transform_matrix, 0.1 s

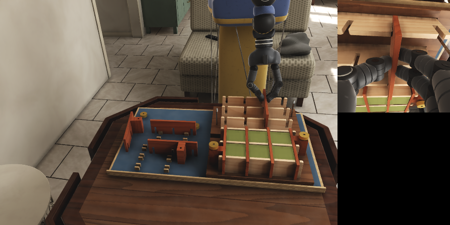R 775 13 875, 36 6 -93, 1 100 7, 2, tips 0 -12 176, 15 12 177, -15 12 178. Camera 1769 -151 1493, -81 -17 -57, -14 99 -8
matrix: -0.932 0.014 0.362 0.775 0.040 0.997 0.063 0.013 -0.360 0.073 -0.930 0.875; gripper: 0.002; thumb: 0.000 -0.012 0.176; index: 0.015 0.012 0.177; middle: -0.015 0.012 0.178

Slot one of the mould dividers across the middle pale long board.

matrix: -0.932 0.013 0.363 0.774 0.039 0.997 0.064 0.013 -0.361 0.074 -0.930 0.862; gripper: 0.000; thumb: 0.000 0.010 0.164; index: 0.015 -0.004 0.170; middle: -0.015 -0.005 0.170
